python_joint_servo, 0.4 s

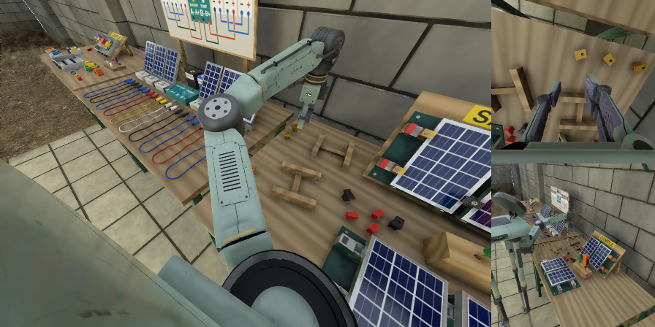R joints -48 103 77 74 -99 -105 61, 806 105 975, 0 -1 -100, 100 1 0, 43. Torso joints 613. Base. Head 29 49. Camera 225 38 1340, 58 32 -75, 48 -88 0
arm.servo_j([-0.846, 1.796, 1.349, 1.292, -1.735, -1.834, 1.067])
arm.gripper.move(0.043)
torso.move(0.613)
base.move(0.000, 0.000, 0.000)
head.move(0.501, 0.849)

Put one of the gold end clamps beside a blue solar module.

arm.servo_j([-0.847, 1.797, 1.349, 1.296, -1.734, -1.834, 1.064])
base.move(0.019, 0.005, 0.035)
head.move(0.499, 0.849)
